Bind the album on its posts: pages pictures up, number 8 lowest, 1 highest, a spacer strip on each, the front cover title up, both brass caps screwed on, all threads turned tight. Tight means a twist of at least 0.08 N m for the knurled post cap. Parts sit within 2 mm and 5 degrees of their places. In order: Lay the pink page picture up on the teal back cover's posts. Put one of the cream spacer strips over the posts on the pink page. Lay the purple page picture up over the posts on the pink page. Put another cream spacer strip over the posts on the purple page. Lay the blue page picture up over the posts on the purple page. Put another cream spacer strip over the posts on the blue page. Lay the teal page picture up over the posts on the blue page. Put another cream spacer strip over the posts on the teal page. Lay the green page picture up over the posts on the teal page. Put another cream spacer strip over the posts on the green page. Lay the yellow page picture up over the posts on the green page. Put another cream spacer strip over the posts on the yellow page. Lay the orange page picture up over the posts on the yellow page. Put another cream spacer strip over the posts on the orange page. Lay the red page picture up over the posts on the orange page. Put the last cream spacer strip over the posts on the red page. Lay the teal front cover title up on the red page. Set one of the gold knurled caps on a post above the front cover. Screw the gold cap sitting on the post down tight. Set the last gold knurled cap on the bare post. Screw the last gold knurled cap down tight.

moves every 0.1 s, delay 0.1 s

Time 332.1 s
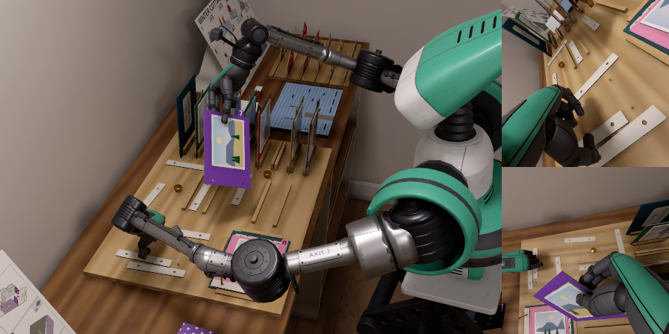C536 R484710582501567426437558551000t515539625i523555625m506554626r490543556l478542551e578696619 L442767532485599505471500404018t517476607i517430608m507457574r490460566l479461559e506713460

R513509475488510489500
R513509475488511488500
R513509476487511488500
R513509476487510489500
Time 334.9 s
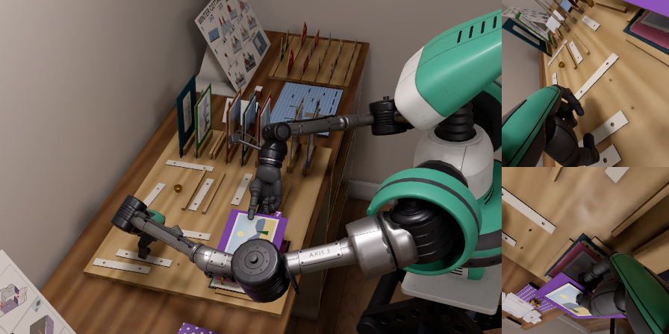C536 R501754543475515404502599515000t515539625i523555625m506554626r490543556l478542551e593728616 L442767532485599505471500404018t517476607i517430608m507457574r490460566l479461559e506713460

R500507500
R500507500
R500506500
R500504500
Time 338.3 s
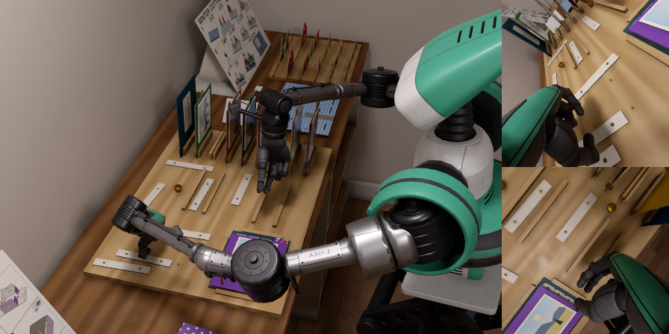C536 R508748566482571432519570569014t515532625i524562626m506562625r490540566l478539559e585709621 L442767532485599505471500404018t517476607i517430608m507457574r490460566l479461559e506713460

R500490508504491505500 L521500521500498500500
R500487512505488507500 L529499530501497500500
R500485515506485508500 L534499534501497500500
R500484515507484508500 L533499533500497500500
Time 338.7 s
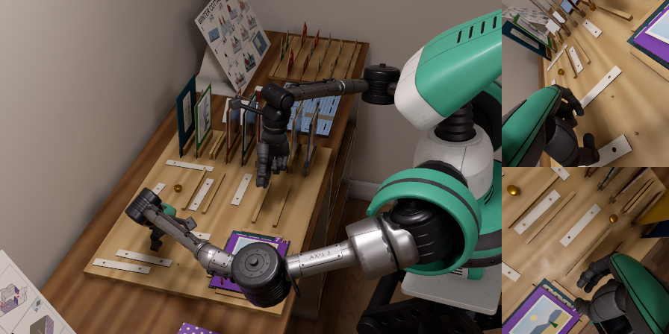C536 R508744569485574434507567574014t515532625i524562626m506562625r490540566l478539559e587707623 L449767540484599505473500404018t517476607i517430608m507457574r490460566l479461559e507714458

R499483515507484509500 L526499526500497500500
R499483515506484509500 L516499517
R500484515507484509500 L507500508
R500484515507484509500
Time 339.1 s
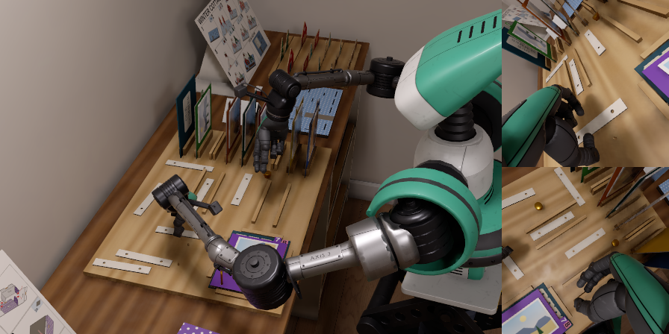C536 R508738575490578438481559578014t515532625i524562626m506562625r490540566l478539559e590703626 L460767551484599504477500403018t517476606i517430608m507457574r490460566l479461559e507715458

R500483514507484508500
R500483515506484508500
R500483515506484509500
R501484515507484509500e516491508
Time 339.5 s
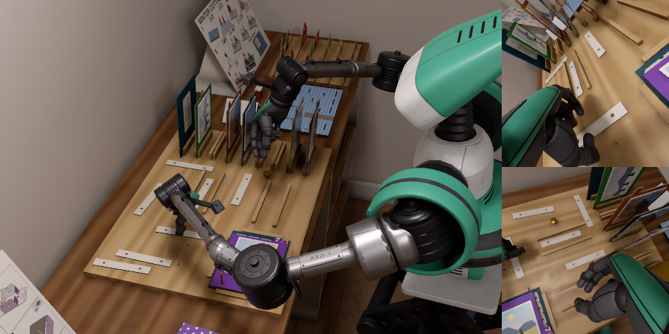C536 R508731582494583445456548576014t515532625i524562626m506562625r490540566l478539559e595701629 L460767552484599504477500403018t517476606i517430608m507457574r490460566l479461559e507716459

R501483515507484509500 L501499500
R501483515506484509500
R501483514506484509500
R501483515507484509500
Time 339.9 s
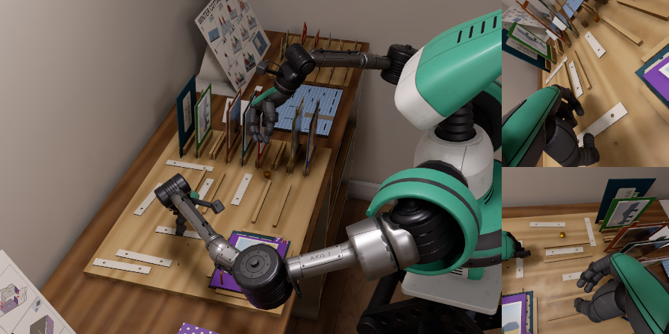C536 R508724588496587452434534567014t515532625i524562626m506562625r490540566l478539559e601698632 L461767552484599504477500403018t517476606i517430608m507457574r490460566l479461559e507716459

R501483515507484509500
R501483515506485509500
R501483515506485509500
R501484515507484509500
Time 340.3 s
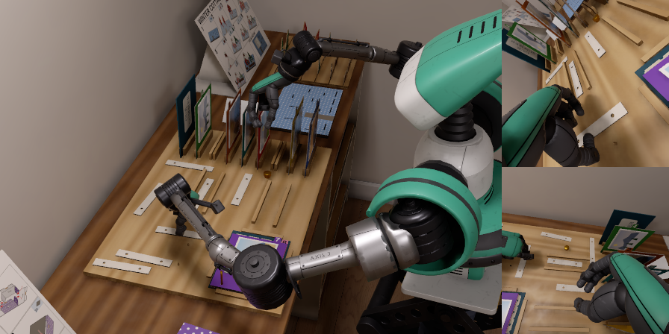C536 R509718595494591459417519553014t515532625i524562626m506562625r490540566l478539559e607696633 L461767552484599504477500403018t517476606i517430608m507457574r490460566l479461559e507716459

R500484514507484509500
R500486513506486508500
R500489510504490506500
R501493506503493504500
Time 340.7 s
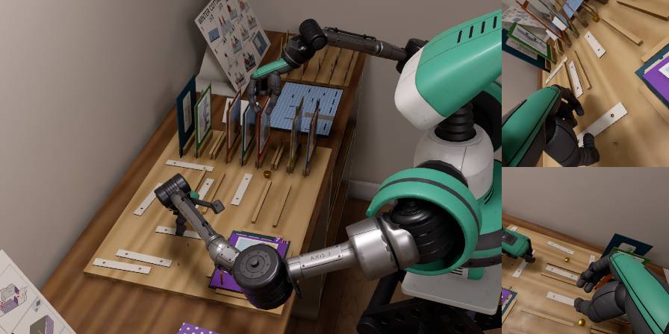C536 R509711601491594466406503534014t515532625i524562626m506562625r490540566l478539559e612696635 L461767552484599504477500403018t517476606i517430608m507457574r490460566l479461559e507716459

R500496503
hold
hold
hold
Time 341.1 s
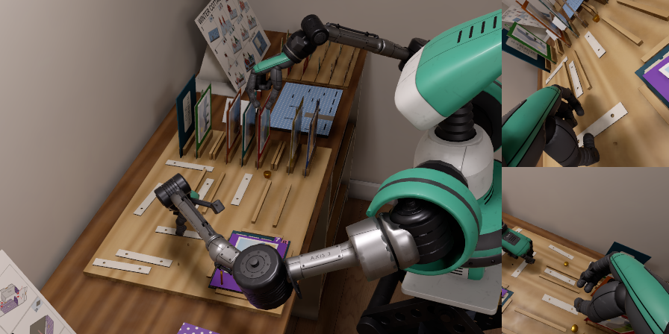C536 R509709603490594468404499528014t515532625i524562626m506562625r490540566l478539559e613695635 L461767552484599504477500403018t517476606i517430608m507457574r490460566l479461559e507716459

hold
L500502500
L500505500
L500509500
L500512500e500501501
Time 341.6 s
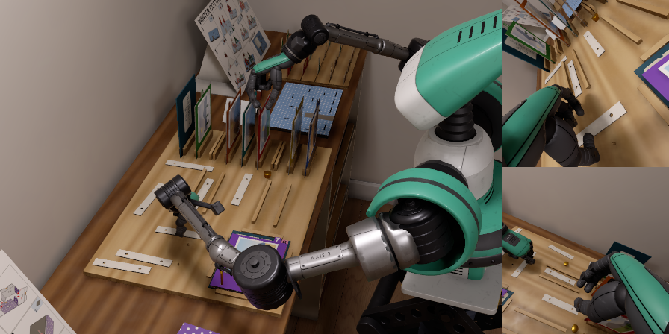C536 R509710603490594468404499528014t515532625i524562626m506562625r490540566l478539559e613695635 L461768552484599504477500403018t517476607i517430608m507457574r490460566l479461559e507716459

L501514500500499500500
L501513500
L500510500
L500507500
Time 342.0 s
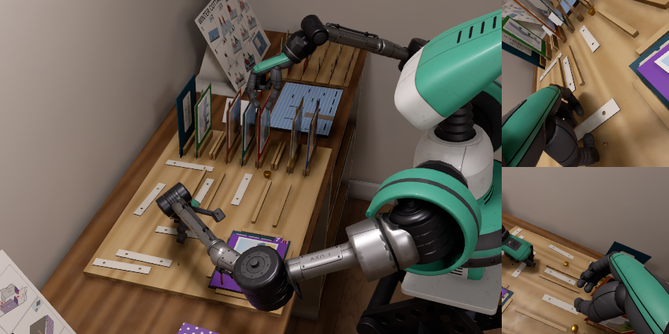C536 R509710603490594468404499528014t515532625i524562626m506562625r490540566l478539559e613696635 L461774552484599504478500402018t517476606i517430608m507457574r490460566l479461559e508717459

L500505499
L500504499
L500501500
hold
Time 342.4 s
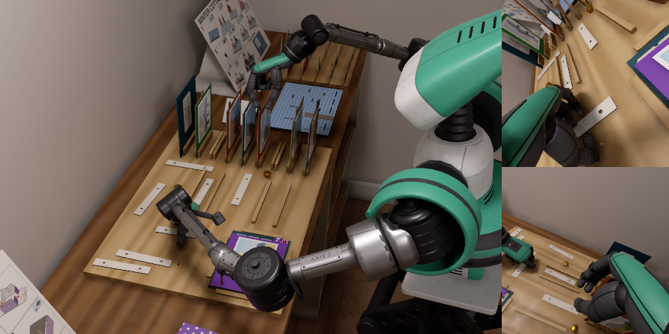C536 R509709603490594468404499528014t515532625i524562626m506562625r490540566l478539559e613696635 L461775552484599504478500402018t517476606i517430607m507457574r490460566l479461559e508718460

Lt500498500i500502500
Lt500495500i500505500
hold
Li500504501
Li500504501
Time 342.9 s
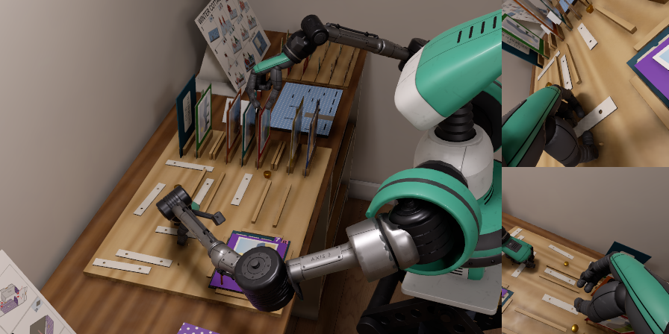C536 R509710603490594468404499528014t515532625i524562626m506562625r490540566l478539559e613696635 L461776552484599504478500402011t517472607i517434607m507457574r490460566l479461559e508718460

Lt500499500i500505501
L500501499t500498500i500505500
Li500503500
Lt500498499i500502499r500500499
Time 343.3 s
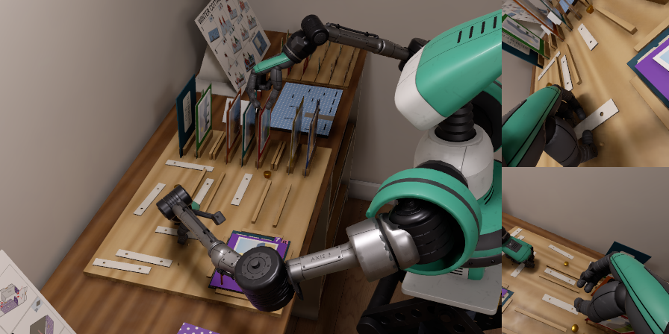C536 R509710603490594468404499528014t515532625i524562626m506562625r490540566l478539559e613696635 L461775552484599504478500402009t517471607i518438608m507457574r490460566l479461559e508718460

Lt501496497i501505497m500500497r500500497l500500498
Lt501494496i501507496
Lt501494497m500500497r500500497l501500497
Lm500500497r500500497
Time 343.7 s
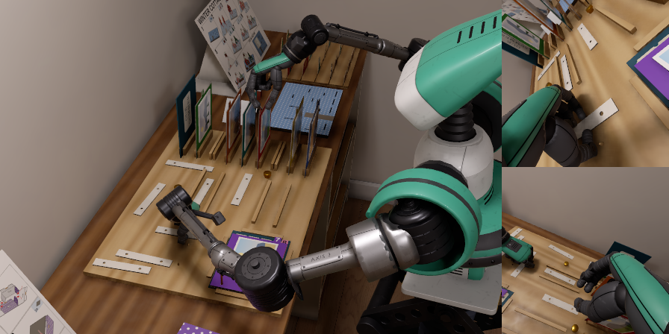C536 R509710603490594468404499528014t515532625i524562626m506562625r490540566l478539559e613696635 L461775552484599504478500402008t517470607i518437608m507457571r490460564l479461558e508718460

Lm500500497r500500497l501499498
Lm500500497r500500497l500500498
hold
Lm500500497r500500497l500500498
hold
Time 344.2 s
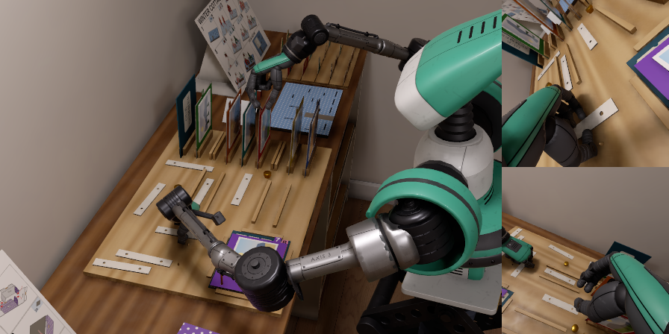C536 R509709603490594468404499528014t515532625i524562626m506562625r490540566l478539559e613696635 L461775552484599504478500402008t517470607i518437608m507457567r490460560l479461554e508718460

Lm500500497r500499498l500499498
hold
hold
Lm500499499r499499499l500499499
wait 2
Lr500499499l500499499
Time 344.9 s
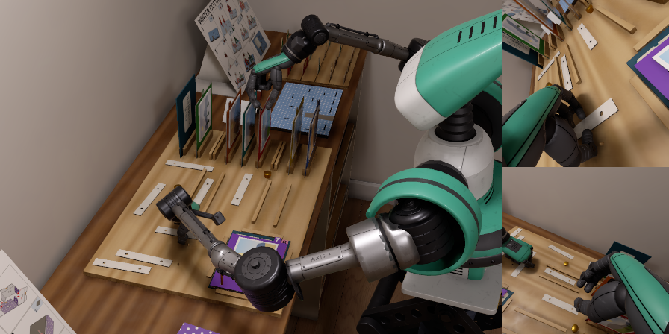C536 R509709603490594468404499528014t515532625i524562626m506562625r490540566l478539559e613696635 L461775552484599504478500402009t517470607i518437608m507456563r490458557l478459551e508718460

hold
L500500500
L500499500
L500496499
L501492499t500497498i501505498m500499499r500499500
L504486495t500498499i501504499m500500501l501501501
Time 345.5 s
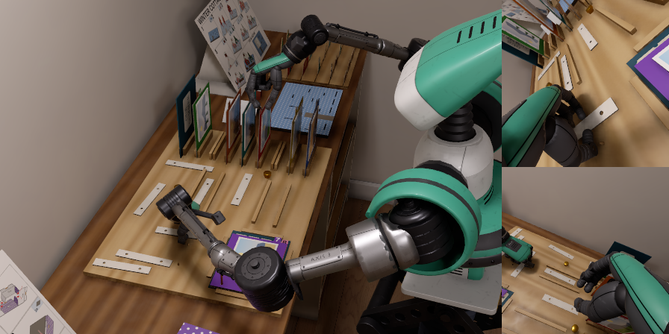C536 R509710603490594468404499528014t515532625i524562626m506562625r490540566l478539559e613696635 L461775551484599504478500402009t518470607i518438608m507456563r490458556l478458551e508718460

L510481489r500500501
L517479479t499498498m500501502r500501502l501501502
L524479470500501500500m500500502
L529481463i500504498l500500501
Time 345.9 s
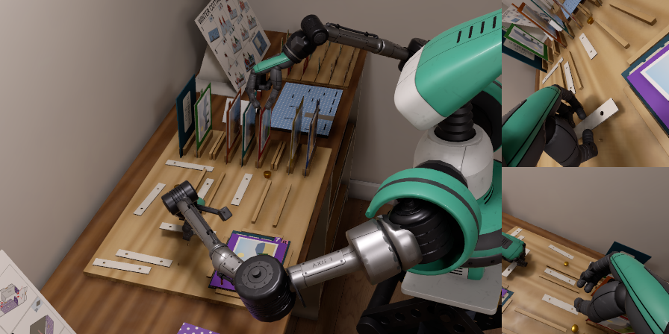C536 R509710603490594468404499528014t515532625i524562626m506562625r490540566l478539559e613696635 L466767545484599504478500402008t518470607i518438608m507456564r490458558l479459552e508716452

L531484460500501499500t500497498i501505497m500499500r500499499
L532487458t500496498i501506497m500500498l500499499e516485452
L533488458m500500498
L533488458500501499500t500495497i501507496r499500499
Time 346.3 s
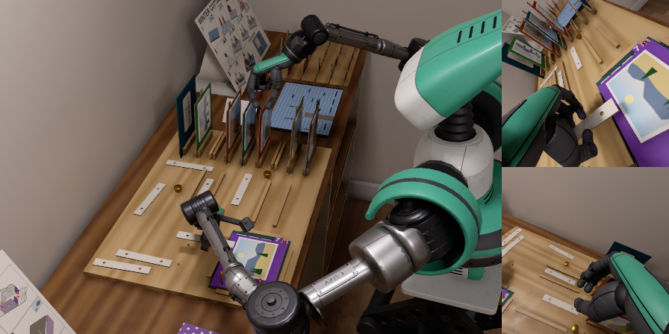C536 R509709603490594468404499528014t515532625i524562626m506562625r490540566l478539559e613695635 L478761529483599504477500403009t517470607i518438608m507455564r490457557l478458552e513712432

L533490458t500494497l500500499
L532493460r500500499
L530498462
L524502470499501499500
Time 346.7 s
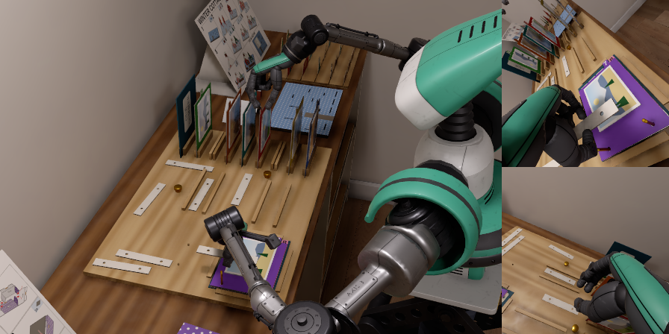C536 R509710603490594468404499528014t515532625i524562626m506562625r490540566l478539559e613695635 L492757512483599504476500403009t517470607i518438608m507455563r490457556l478458551e524704414

L516505479
L509504489
R500500500 L503503495t500496498i501505498m500499499
Lt500498498i501503498m499500500
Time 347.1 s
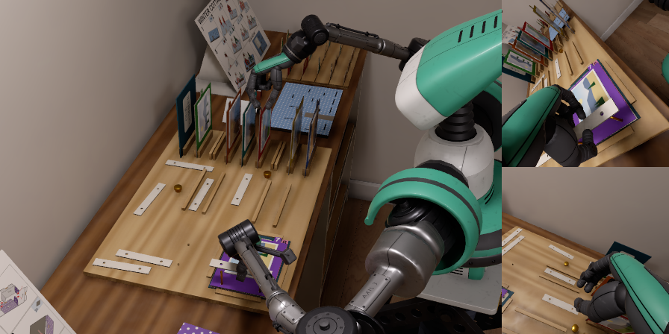C536 R509710603490594468404499528014t515532625i524562626m506562625r490540566l478539559e613695635 L498758505484599504475500403009t517470607i518438608m507455563r490457556l478458551e531698406

L500500500m500500501r500500501l501500501
Lm500501502r500500502l501501502
Li500504499
L500501500
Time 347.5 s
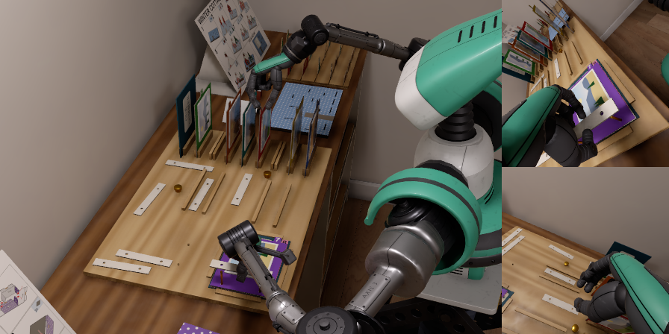C536 R509709603490594468404499528014t515532625i524562626m506562625r490540566l478539559e613695635 L498759504484599504475500403009t518470607i518437608m506456564r490457558l479459552e532698405

L500502500
L500504500
L500505500500500499500
L500505500
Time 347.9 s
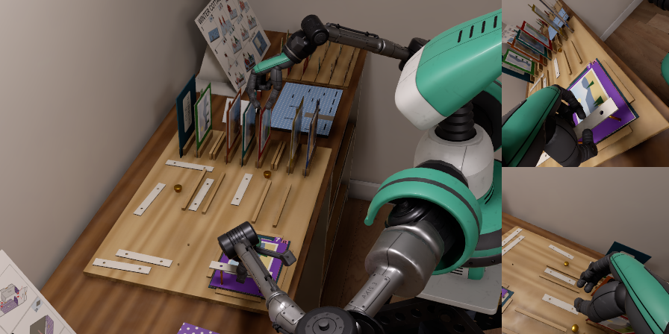C536 R509709603490594468404499528014t515532625i524562626m506562625r490540566l478539559e613695635 L498760505484599504475500403008t518470606i518437608m506456565r490457558l479459553e531698406

L500506499
L500507499
L500507500
L500507501
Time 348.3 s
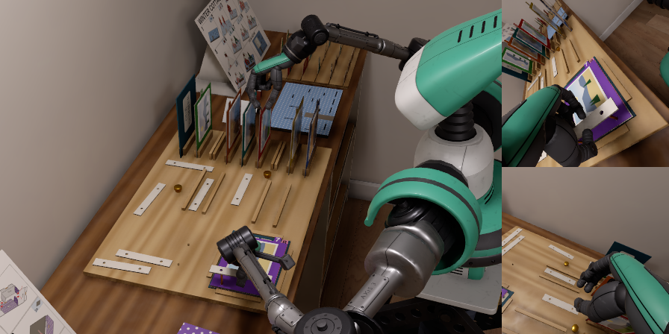C536 R509709603490594468404499528014t515532625i524562626m506562625r490540566l478539559e613695635 L498763504485599504475500403008t518470606i518437608m506456565r490457558l479459553e531699406

L500506500
L500504500
L501502500
L501501500
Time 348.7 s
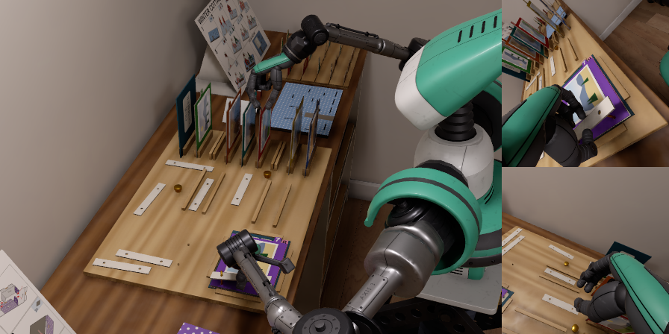C536 R509710603490594468404499528014t515532625i524562626m506562625r490540566l478539559e613695635 L498765504485599504475500403008t518470606i518437608m506456565r490457558l479459553e531699406

hold
L500500500t499499499i501505498m500500501
hold
R504500503501500500500 L500500500501500501500i501505497
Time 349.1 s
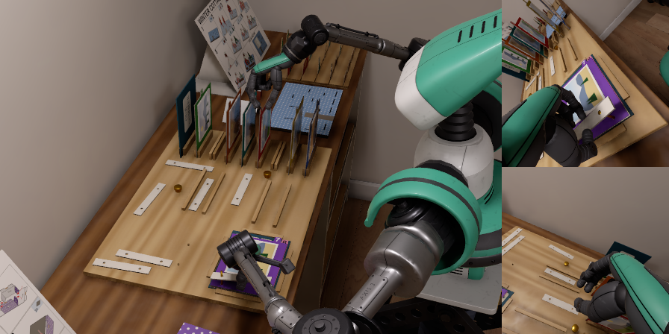C536 R509710603490594468404499528014t515532625i524562626m506562625r490540566l478539559e613695635 L498765504485599504475500403008t518470607i518437608m506456565r490457558l479459553e531700406

R509502507502500499500 L501500500501500503500t501496498i501505498m500500499r500500499l500499499
R518504514504500499500 L501502500502500506500t501496499i500503499m500499498
R527507521507500498500 L501503500502500510500t501499501i500500502m500501509r500502508l500502507
R535508527509500498500 L501506500502500510500t500497501i500502502
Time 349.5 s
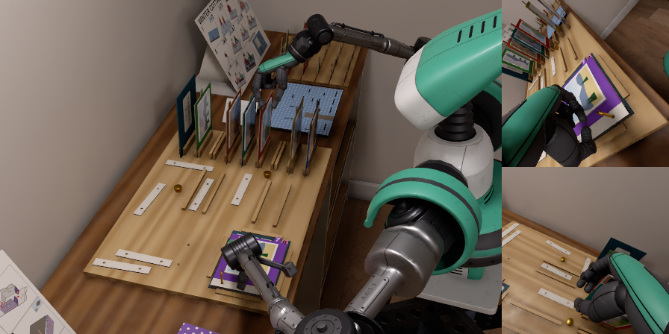C536 R514711607491596472404499528014t515532625i524562626m506562625r490540566l478539559e617695635 L497766505479598506475500403001t518466605i519444606m506455565r490458558l478459552e532699405

R540508530510500498500 L502509500502500508500t500497501i500503501
R534507526509500498500 L501510499502500505500t499496500i500504500
R518504514 Lt500496500i501504500
L500502500i500503500
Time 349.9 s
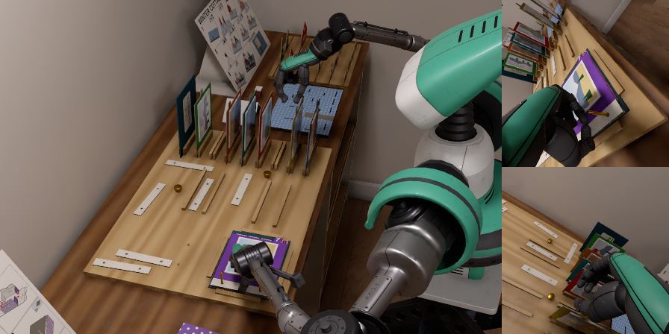C536 R528714619493599485404498528014t515532625i524562626m506562625r490540566l478539559e634693635 L498769505469595508475500403000t517463606i519446608m507457574r490459566l478461560e534698404

Lt500497500i500502500
Lt500496500
Lt500498500
Lt500499499i500503499m500500499r500500499l501500499
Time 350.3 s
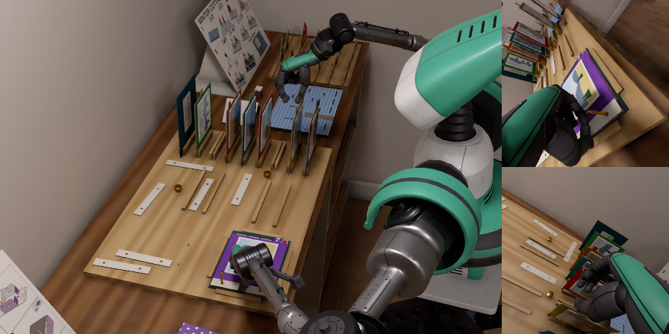C536 R528714619494599485404498528014t515532625i524562626m506562625r490540566l478539559e635693635 L497769505469595508475500403000t517460607i519448608m507457574r490459566l478461560e534698404

R504500502501500500500 L500497500t500502499i500500499
R508502506502500500500 L500494500t500508501i499491500m500499500r500501500l501500500
R517504513504500499500 L500487500t500513500i498484500r500500501l500500501
R525506519507500498500 L500480500t500511499i498484500
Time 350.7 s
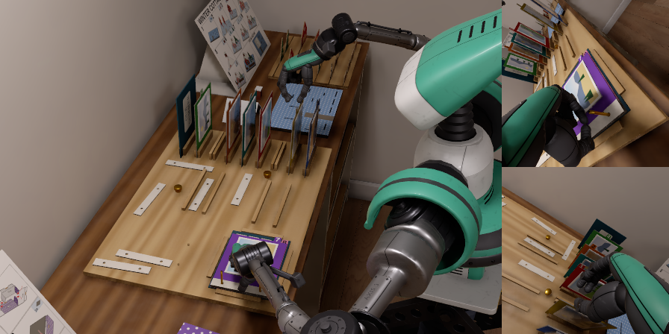C536 R530715620494599487404498528014t515532625i524562626m506562625r490540566l478539559e637692635 L497768505470595508475500403000t517465607i518443608m507456574r490460565l479461559e534698404

R531507523508500498500 L494478501t500509500
R531508524508500498500 L485482503t500505500
R525507521507500498500 L472490507
R517505514505500499500 L461498510
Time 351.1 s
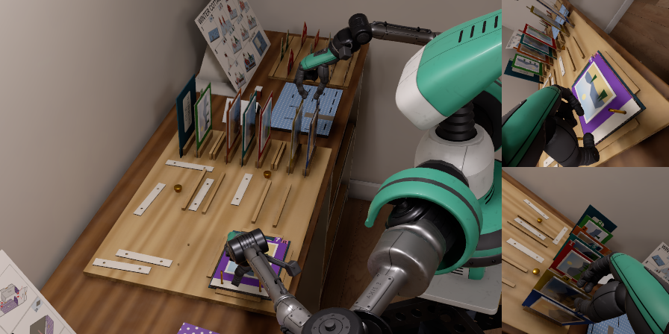C536 R543718630497600498404497528014t515532625i524562626m506562625r490540566l478539559e649689632 L494760505469595508475500403018t517476606i517430608m507456574r490460566l479461560e534696404

R509503508 L453503511500499500500
L450505512
L449505513499499500500
L449505513
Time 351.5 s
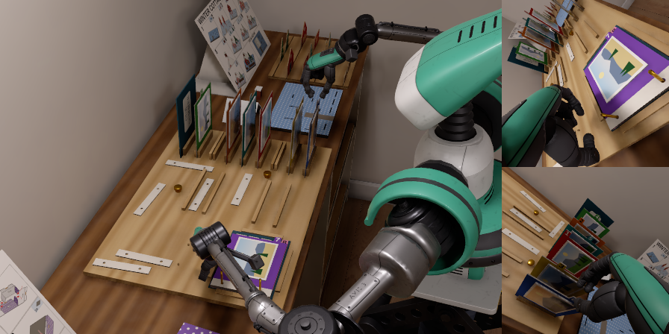C536 R546719633497600501404497528014t515532625i524562626m506562625r490540566l478539559e655686629 L474761510470595508476501403019t517476606i517430608m507456574r490460566l479461560e525704412

L449505513500499500500e478513534
L449506512500499500500
L449505512
L449506512499499501500
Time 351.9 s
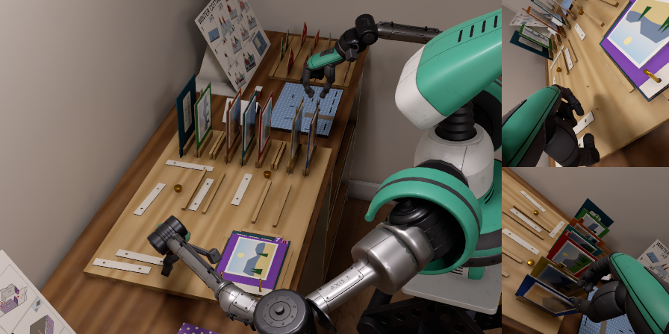C536 R546719633497600501404497528014t515532625i524562626m506562625r490540566l478539559e655686629 L453763516472596508477501403019t517476606i517430608m507456574r490460566l479461560e516711426

L450505512
L453505511499499501500
L463504508
L475502505
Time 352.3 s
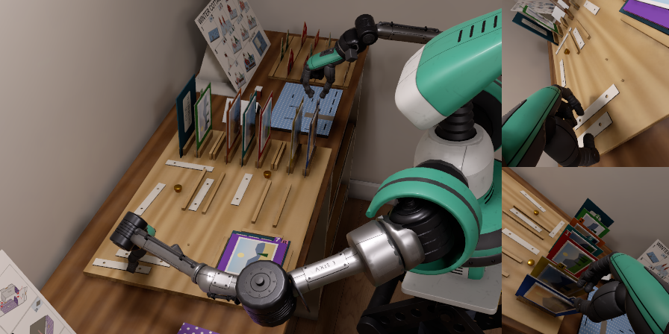C536 R546719633497600501404497528014t515532625i524562626m506562625r490540566l478539559e655686629 L434766521472596507478501403019t517476606i517430608m507456574r490460566l479461560e509713447

L486501502
hold
hold
hold
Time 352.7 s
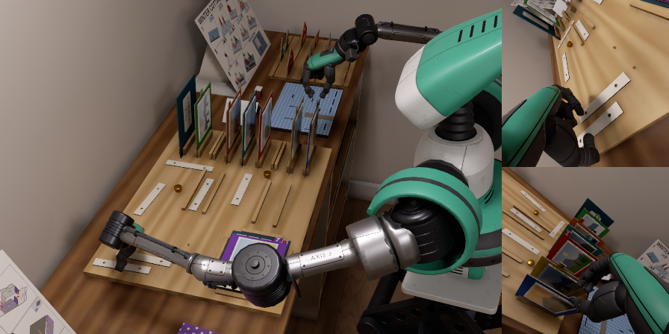C536 R546719633497600501404497528014t515532625i524562626m506562625r490540566l478539559e655686629 L429766522471595507478500402019t517476606i517430608m507456574r490460566l479461560e507712456

R500502500 L500502500
R500506500 L500505500
R500512499 L499510500
R500516499501500500500 L499513500
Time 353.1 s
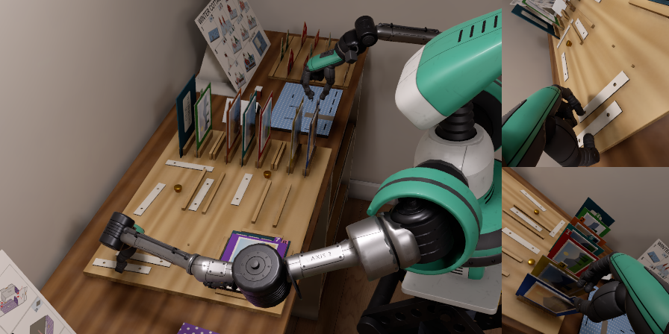C536 R546721633497600501404497528014t515532625i524562626m506562625r490540566l478539559e655686629 L429768522471595507478500402019t517476606i517430608m507456574r490460566l479461560e507712456

R500519499 L500514500
R500520500 L500513500
R500520500 L500511499500499499500
R500518500 L500508500
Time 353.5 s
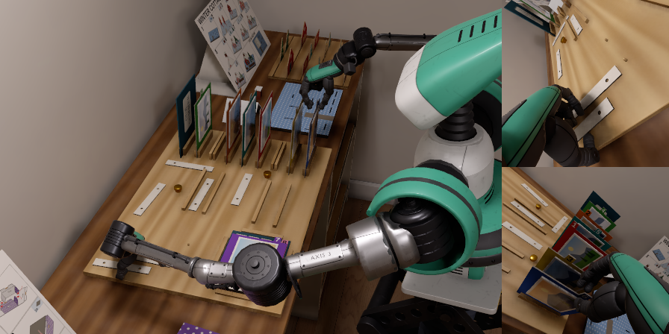C536 R546729633497600502404497528014t515532625i524562626m506562625r490540566l478539559e656686629 L428773521471595507478500402019t517476606i517430608m507456574r490460566l479461560e507714459

R499514500 L500505501500500500500
R499509500
R500504500 L500501499
L500501499
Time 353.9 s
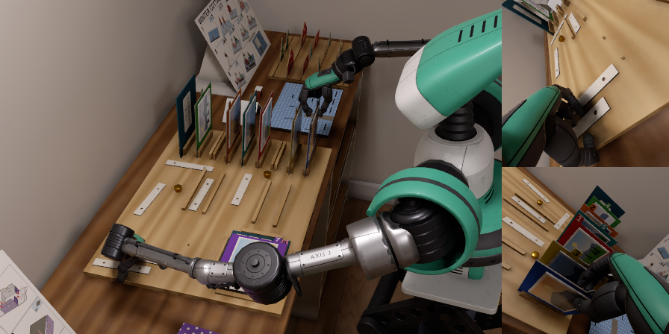C536 R546734633497600502404497528014t515532625i524562626m506562625r490540566l478539559e655687629 L428775522471596507478500402018t517476606i517430608m507456574r490460566l479461560e507715460

hold
Rt500504500i500497500m500497500 Lt500497500i500503500
Rt500506500i500495500m500495500 Lt500495500i500505500
Rt500506500i500494500m500495500
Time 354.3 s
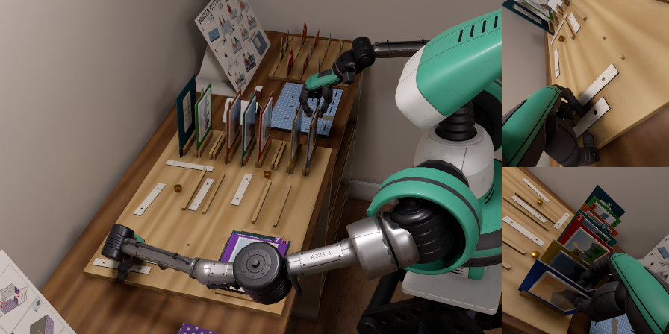C536 R546734633497600502404497528011t515534625i524560626m506560626r490540566l478539559e656687629 L428775522471596507478500402017t517475606i517431607m507456574r490460566l479461560e507715460

Rt500506500i500494500m500494500 Li500505500
Rt500506500i500494500m500494500 Li500504500
Rt500503499i500498499m500499499 Lt500498500i500504500
Rt501509497i499497498m500498498r500500499 Lt500497500i500504501
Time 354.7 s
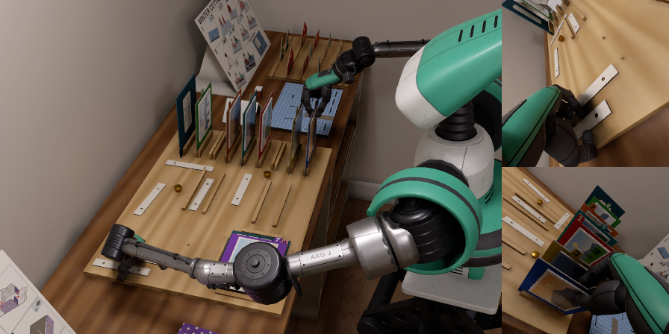C536 R546734633497600502404497528002t515538626i524554626m507555626r490540566l478539559e656687629 L428775522471596507478500402010t517471606i518437607m507456574r490460566l479461560e507715460

Rt501514495i498495498m499496497r500500497l501500497 Lt500497500i500504501
Rt501515494i498493497m499493496 Lt500499499i500501500
Rr500500497 Lt501496498i501503498m500500498r500500498l500500498
Ri499492497m500493497r500500497l501500498 Lt501494496i501506496m500500497r500500497l501500497
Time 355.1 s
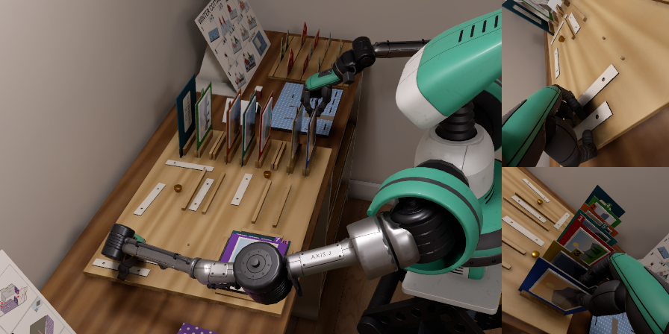C536 R546734633497600502404497528000t515540625i523555626m506555625r490540563l479539557e656687629 L428775522471596507478500402009t517471607i518438608m507456574r490460566l479461560e507715460

Rr500500497l501500498 Li501506497m500500497r500500497
Rr500500497l500500498 Lt500493497i501508497m500500497r500500497l501499497
Rr500500497l500500498 Lm500500497r500500497
Lm500500497r500500497l500500498
